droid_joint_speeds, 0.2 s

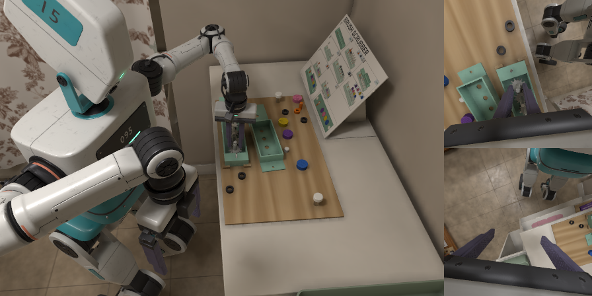R joints 142 37 -113 97 -49 97 -126, 400 -184 284, 0 0 -100, 0 100 0, 128. L joints 77 79 -72 134 -88 96 -17, 313 310 53, -1 0 -100, -95 -32 1, 26. Torso joints 271. Base. Camera 641 -458 926, -30 61 -73, 91 42 -2

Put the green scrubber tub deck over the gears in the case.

[0.00, 0.00, 0.00, 0.00, 0.00, 0.00, 0.00, 0.00, 0.22, -0.03, 0.22, -0.04, 0.32, 0.28, 0.03, 0.80, 0.000, 0.000, 0.000, 0.00]
